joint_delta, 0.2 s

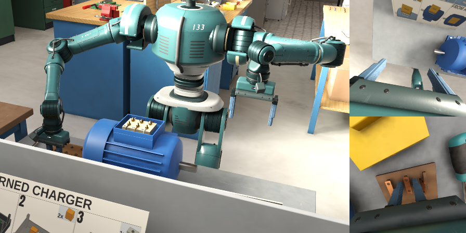R joints 47 62 -77 88 -110 64 -152, 419 -385 24, 0 0 -100, -1 -100 0, 26. L joints 105 73 -96 119 -81 95 -134, 378 316 325, 0 -1 -100, 0 -100 1, 110. Torso joints 459. Base. Camera 1507 409 850, -86 -26 -44, -31 95 5

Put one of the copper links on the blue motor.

R500500500500500500500496 B500500500
